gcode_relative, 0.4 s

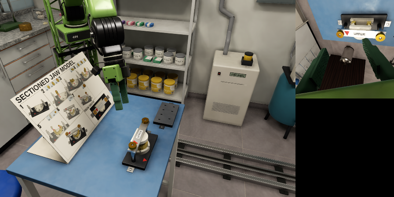R 1064 -218 1081, 38 -8 -92, -66 67 -33, 70. Base. Camera 1589 -490 1513, -67 48 -57, 59 81 -1

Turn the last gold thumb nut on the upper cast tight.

M2
